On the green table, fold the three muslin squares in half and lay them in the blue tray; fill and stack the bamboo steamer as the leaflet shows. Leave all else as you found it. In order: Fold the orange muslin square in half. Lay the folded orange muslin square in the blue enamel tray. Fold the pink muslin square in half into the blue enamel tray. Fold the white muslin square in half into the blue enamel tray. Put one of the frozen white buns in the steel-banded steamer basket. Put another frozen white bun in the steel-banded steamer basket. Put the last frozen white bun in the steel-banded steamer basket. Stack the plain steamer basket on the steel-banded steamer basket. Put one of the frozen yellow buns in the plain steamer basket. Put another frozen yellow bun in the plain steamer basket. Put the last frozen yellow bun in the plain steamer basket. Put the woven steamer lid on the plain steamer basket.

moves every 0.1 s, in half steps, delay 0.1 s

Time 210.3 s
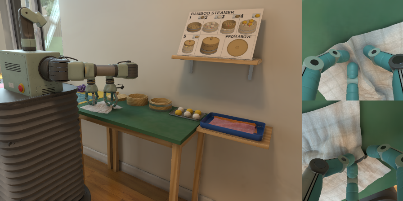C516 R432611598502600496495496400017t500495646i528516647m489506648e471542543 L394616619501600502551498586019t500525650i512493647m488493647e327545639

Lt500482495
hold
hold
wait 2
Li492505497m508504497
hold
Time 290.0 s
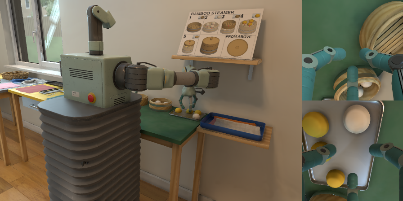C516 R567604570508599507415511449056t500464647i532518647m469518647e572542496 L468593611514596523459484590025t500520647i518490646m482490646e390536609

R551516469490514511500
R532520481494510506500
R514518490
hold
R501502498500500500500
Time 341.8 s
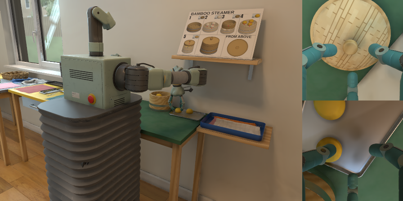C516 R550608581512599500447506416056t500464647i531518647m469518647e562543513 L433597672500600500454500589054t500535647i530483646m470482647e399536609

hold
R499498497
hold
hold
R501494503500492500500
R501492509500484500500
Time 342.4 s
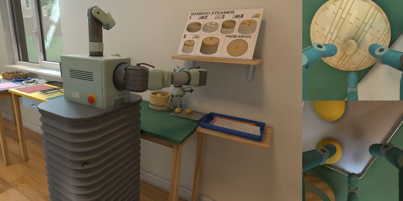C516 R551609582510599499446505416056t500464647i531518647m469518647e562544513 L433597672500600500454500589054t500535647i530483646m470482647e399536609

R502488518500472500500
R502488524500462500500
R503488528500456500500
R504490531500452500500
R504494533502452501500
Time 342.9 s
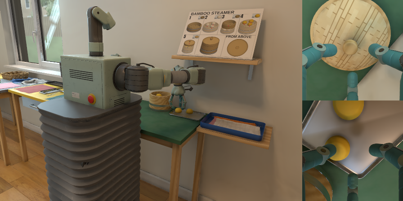C516 R551607586510599501465505406056t500464647i531518647m469518647e561542516 L433597672500600500454500589054t500535647i530483646m470482647e399536609

R504500531502452501500
R504502527503458499500
R501502522501466498500
hold
R501498504500490500500
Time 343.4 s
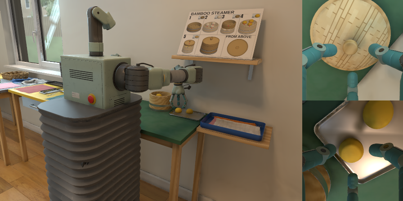C516 R552607592510599504493505400056t500464647i531518647m469518647e558541519 L433597672500600500454500589054t500535647i530483646m470482647e399536609

R500498500
hold
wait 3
R499506497
R499516496
R499524496
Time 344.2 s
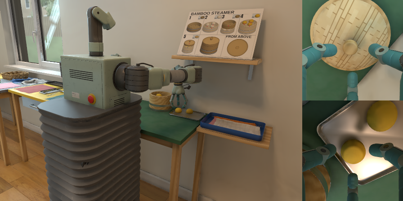C516 R552608593509599505495505400056t500464647i531518647m469518647e557541520 L433597672500600500454500589054t500535647i530483646m470482647e399536609

R501526496
R501524498
R501522498
R499518497
R499514496
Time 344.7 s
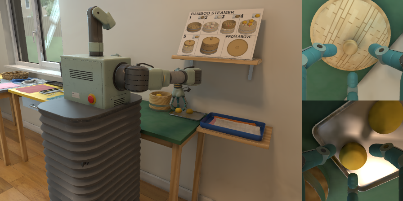C516 R552613593509599505495505400056t500464647i531518647m469518647e557544520 L433597672500600500454500589054t500535647i530483646m470482647e399536609

R499508496
R501504496
hold
hold
R499498497
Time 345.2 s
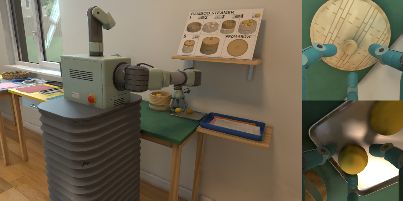C516 R552615592509599505495505400056t500464647i531518647m469518647e557546520 L433597672500600500454500589054t500535647i530483646m470482647e399536609

R499498497
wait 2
Rt500505500i496498500m504498500
Ri495497500m504497500
Rt500505500m504497500
Rt500505500i495497500m504497500
Rt500505500i495497500m504497500
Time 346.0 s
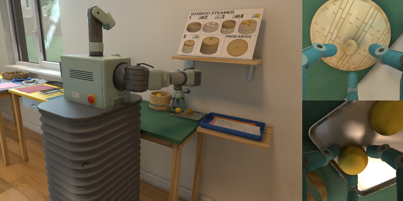C516 R552615593509599505495505400046t500470647i527516647m473515647e557546520 L433597672500600500454500589054t500535647i530483646m470482647e399536609

Rt500501500i499499500m501500500
Rt500504498i495497498m505497498
Rt500505498i494496497m507497497
hold
Rt500504499m506497498
Ri494497498
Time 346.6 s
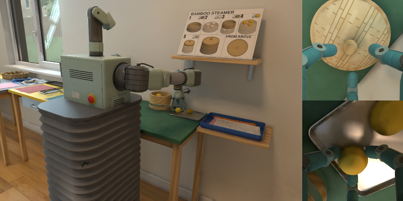C516 R552615593509599505495505400042t500471646i526514647m474515646e557546520 L433597672500600500454500589054t500535647i530483646m470482647e399536609

Rm505497498
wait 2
R501490496
R499480496
R498466495
R494456494501502498500
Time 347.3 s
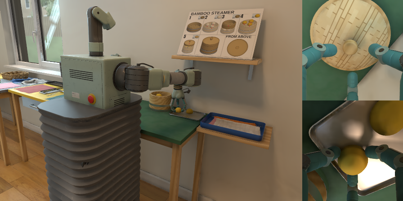C516 R552614592509599505495505400042t500471647i525515646m474515646e557545520 L433597672500600500454500589054t500535647i530483646m470482647e399536609

R482448485505508491500
R468446476507516486500
R454448467512522479500
R445454462512526477500
R438456464512528477500
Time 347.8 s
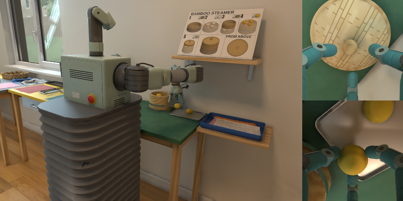C516 R548606590516598507490509401042t500471647i525515646m474515646e559539518 L433597672500600500454500589054t500535647i530483646m470482647e399536609

R434458469512530479500
R434456477511530480500
R434456484510530484500
R434454490510528489500
R433454498508528490500
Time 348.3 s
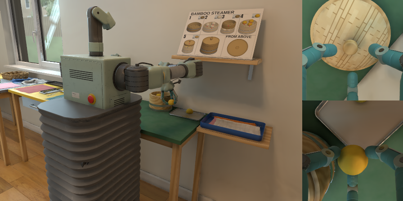C516 R537598585531594510473519406042t500471647i525515646m474515646e557533520 L433597672500600500454500589054t500535647i530483646m470482647e399536609

R436454508507526492500
R438456519502524494500
R445456532499522496500
R451458545496520499500
R460462554496516499500
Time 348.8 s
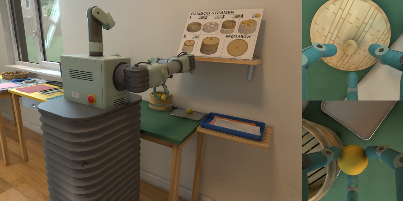C516 R525589587538592508458524412042t500471647i525515646m474515646e547526529 L433597672500600500454500589054t500535647i530483646m470482647e399536609

R470468562496514501500
R486478567495510502500
R498488573494506504500
R513496574494502504500
R520502572496500505500
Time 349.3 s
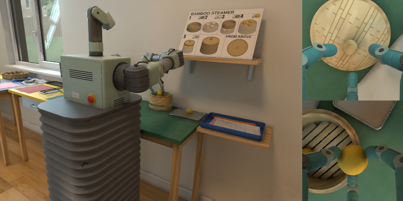C516 R519584599538592501450521416042t500471647i525515646m474515646e533523538 L433597672500600500454500589054t500535647i530483646m470482647e399536609

R529506565498500506500
R531510557502500507500
R531518540504500508500
R527524526504500508500
R519530513504500508500
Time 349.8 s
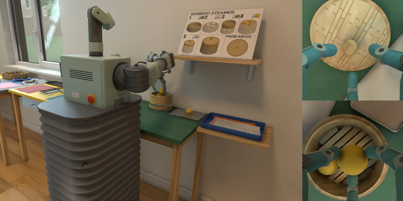C516 R524586612534594499449517416042t500471647i525515646m474515646e522527544 L433597672500600500454500589054t500535647i530483646m470482647e399536609

R515534505503500510500i494498498m505496498
R511536499504500508500
R508532496504500508500
R504524495
hold
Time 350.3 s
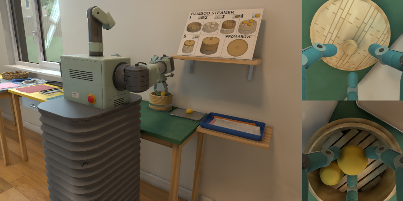C516 R526593615529596500448516416042t500471647i525515646m474514646e523532544 L433597672500600500454500589054t500535647i530483646m470482647e399536609

hold
hold
hold
R501506496499500502500
R501512496501500503500i495497499m506498499
R501516496
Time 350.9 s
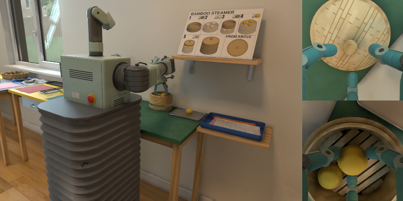C516 R527595615527596501448515416042t500471647i525515646m474514646e524534544 L433597672500600500454500589054t500535647i530483646m470482647e399536609

R502514494501500503500
R502510494
hold
R499502496
hold
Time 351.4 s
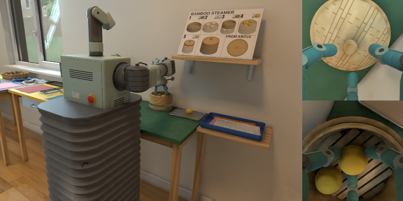C516 R527598615526597501448515416042t500472647i525515647m474515647e524536544 L433597672500600500454500589054t500535647i530483646m470482647e399536609

hold
hold
Rt500503499i496497499m505498499
R500494494t500501500i499499500m502499500
Rt500499500i501500500m499500500
R500492494t500498500i502501500m498501500
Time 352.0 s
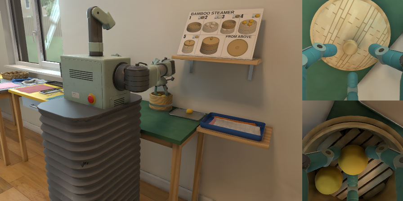C516 R527598615526597501448515416043t500471647i526515647m473515647e524536544 L433597672500600500454500589054t500535647i530483646m470482647e399536609

Rt500497500i503502500m497502500
R499494496t500496500i504502500m496502500
Rt500494500i504502500m496502500
hold
hold
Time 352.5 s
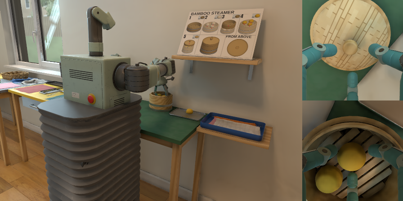C516 R527597615526597501448515416055t500465647i530518647m469518647e524535544 L433597672500600500454500589054t500535647i530483646m470482647e399536609

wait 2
Rm509495500
Rm506497502
Rm506497502
Rm506497502
Rm506497501
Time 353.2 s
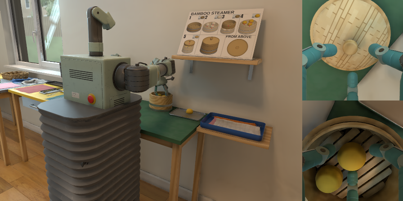C516 R527597615526597501448515416053t500463647i531518647m474515649e524535544 L433597672500600500454500589054t500535647i530483646m470482647e399536609

Rm507496501
Rm508495500
Rm509495499
Rm510494497
Rm509495497
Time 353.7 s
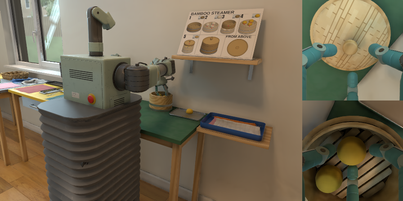C516 R527597615526597501448515416045t500463647i531518647m484509650e524535544 L433597672500600500454500589054t500535647i530483646m470482647e399536609

hold
hold
hold
hold
R499492496t500504500i497498499m488507500
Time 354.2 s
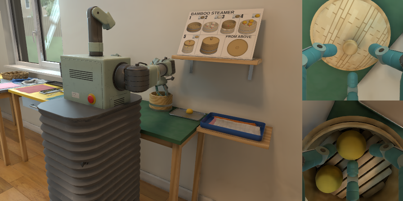C516 R527597615526597501448515416038t500463647i531518647m492504647e524535544 L433597672500600500454500589054t500535647i530483646m470482647e399536609

R499484496499500497500t500501500i500500499m476514500
R498474495499500496500
R496466494498500493500m486508499
R494458494499500491500t500499500
R490452492497500490500
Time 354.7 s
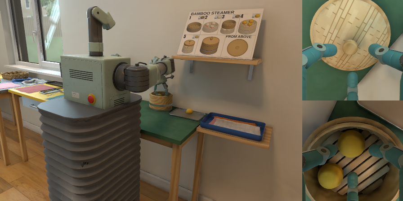C516 R526594615528596500448516416054t500464647i531518646m470517647e523534544 L433597672500600500454500589054t500535647i530483646m470482647e399536609

R486448487497500490500
R480450478497500490500
R471458461499500491500
R468468440499500491500
R467480423501500492500
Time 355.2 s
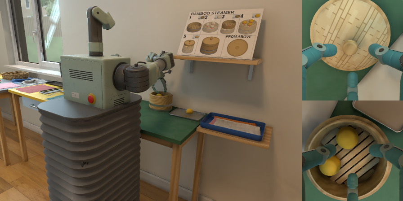C516 R523585612535594499449518416056t500464647i531518646m469518646e522527544 L433597672501600500454500589054t500535647i530483646m470482647e399536609

R473488413503500492500
R480496409506500494500
R493504409510502497500
R509516412511504499500
R525526420515506501500
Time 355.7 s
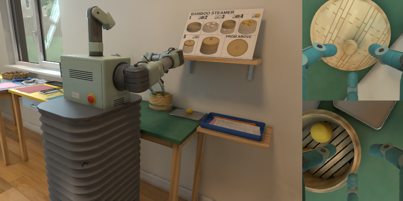C516 R519584596539592502450523416056t500464647i531518646m469518646e534522537 L433597672500600500454500589054t500535647i530483646m470482647e399536609

R541536429516508503500
R550542439515510505500
R562546456514514509500
R569548471513516513500
R574548483510520514500
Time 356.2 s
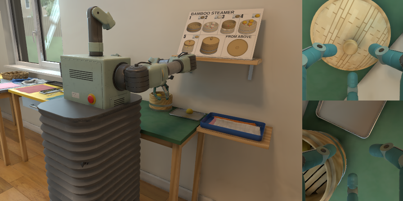C516 R527592584536593509444530422056t500464647i531518646m469518646e550527527 L433597672500600500454500589054t500535647i530483646m470482647e399536609

R577546490509520516500
R580542496507522517500
R583538499504522518500
R585530504502522520500
R588524509500522519500
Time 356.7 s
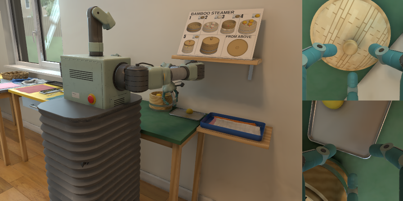C516 R542601584527596509431526432056t500464647i531518646m469518646e559536517 L433597672500600500454500589054t500535647i530483646m470482647e399536609

R590518514497524520500
R590516516495524520500
R590516516493524521500
R588516515493522521500
R578518514493522521500
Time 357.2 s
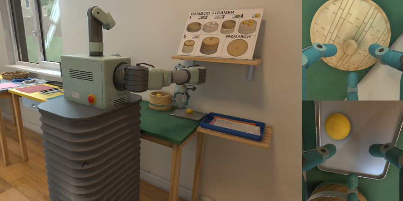C516 R559605587515599503419514444056t500464647i531518646m469518646e561541515 L433597672500600500454500589054t500535647i530483646m470482647e399536609

R568518513494520519500
R554514510494516517500
R540510505495512513500
hold
R511502498
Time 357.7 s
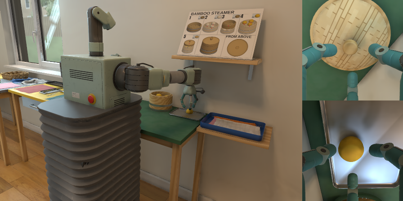C516 R570608589503600497412501453056t500464647i531518646m469518646e556543521 L433597672500600500454500589054t500535647i530483646m470482647e399536609

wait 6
R497496497
hold
hold
R498506495
R498514495
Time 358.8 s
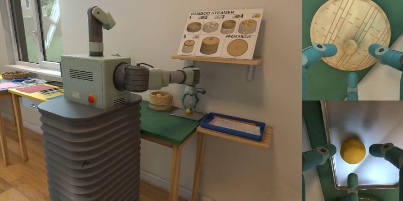C516 R571609590502600497411500454056t500464647i531518646m469518646e555544522 L433597672500600500454500589054t500535647i530483646m470482647e399536609

R498522495
R499524496
R499522497
R499518497
R499514497
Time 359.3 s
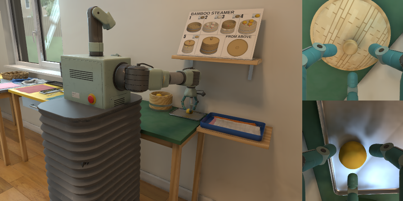C516 R571613590502600496411500454056t500464647i531518646m469518646e555546522 L433597672500600500454500589054t500535647i530483646m470482647e399536609

R499512496
hold
hold
hold
hold
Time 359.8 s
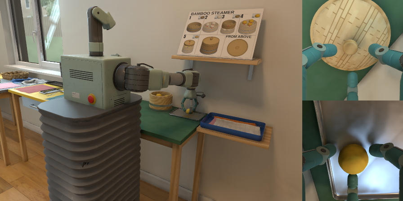C516 R571615590502600497411500454056t500464647i531518646m469518646e554548523 L433597672500600500454500589054t500535647i530483646m470482647e399536609

Rt500505500i497498501m503498501
Rm504498501
Rt500505500i496498500m504498500
Rt500505500i495497500m505497500
Rt500505500i495497500m505497500
Rt500505500i495497500m505497500
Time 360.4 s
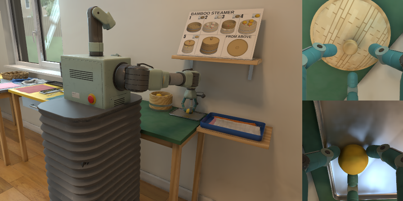C516 R571615590502600497411500454044t500471647i527516647m474515647e554548523 L433597672500600500454500589054t500535647i530483646m470482647e399536609

Rt500503499i496498498m504498498
Rt500505498i494496497m506496497
hold
hold
R498490495m506497498
R498480495
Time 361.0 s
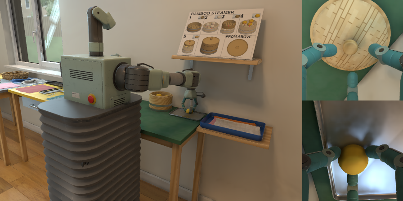C516 R571615590502600497411500454042t500472647i526515647m475515647e554548523 L433597672500600500454500589054t500535647i530483646m470482647e399536609

R494466494503500499500
R484458492503496497500
R466456488505490491500
R446458484508486484500
R432464481509482480500
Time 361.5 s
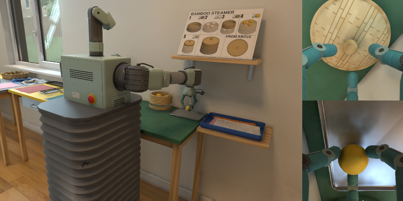C516 R569609589505600498413503452042t500472647i526515647m475515647e557544520 L433597672500600500454500589054t500535647i530483646m470482647e399536609

R424470480508480477500
R420474481507480479500
R419476483506480481500
R417478482506480483500
R419478483504480482500
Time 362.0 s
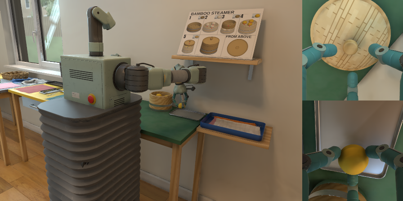C516 R554604586518598505421518441042t500472647i526515647m475515647e561540515 L433597672500600500454500589054t500535647i530483646m470482647e399536609

R421476484503478484500
R420474485501480484500
R423468491499480485500
R424462493495480484500
R427458496493480483500
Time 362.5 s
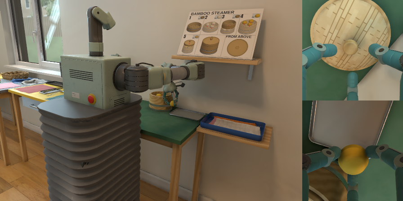C516 R540600584528595510432527432042t500472647i526515647m475515647e560536517 L433597672500600500454500589054t500535647i530483646m470482647e399536609

R429456499491480484500
R430454506490480486500
R434454513489482488500
R440454526489484490500
R447456539486488493500
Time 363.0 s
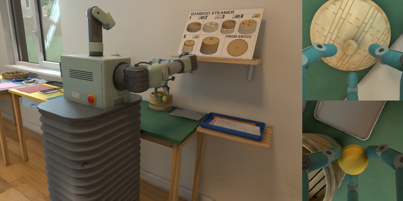C516 R526591585537593509445529422042t500472647i526515647m475515647e551527525 L433597672500600500454500589054t500535647i530483646m470482647e399536609

R453458550484490497500
R463462559485492499500
R475472566487496502500
R488482572489498502500
R499492576490500503500
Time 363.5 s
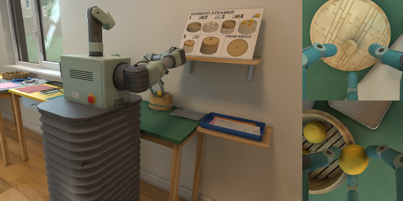C516 R519585596538592501450522416042t500472647i526515647m475515647e537521535 L433597672500600500454500589054t500535647i530483646m470482647e399536609

R508498577492500506500i494498498m505496498
R513506572493500508500
R517510563494502511500
R517518544495502513500
R514526526495502513500
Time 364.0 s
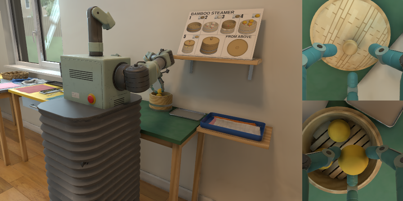C516 R520586610534594495448514416042t500472647i525516646m474514647e521524544 L433597672500600500454500589054t500535647i530483646m470482647e399536609

R509532511496502518500
R506534502498502518500
R501526498499502515500i495496498m506498498
hold
R500504494501500504500
